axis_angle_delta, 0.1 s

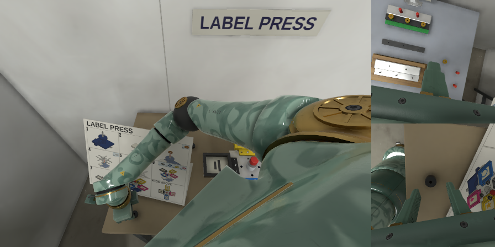R 334 -18 71, 1 0 -100, 90 -43 1, 46. L 301 518 423, 30 30 -90, 71 -70 1, 0. Base. Head -43 49. Camera 79 -53 729, 48 -45 -76, -68 -73 0

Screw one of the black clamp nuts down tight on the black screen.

right position: -0.4 0.0 -2.1; rotation: -0.45 0.23 -0.87 0.1
left position: 0.0 0.0 0.0; gripper: 0.0
base: 0.0 0.0 0.0
head: 0.1 0.0
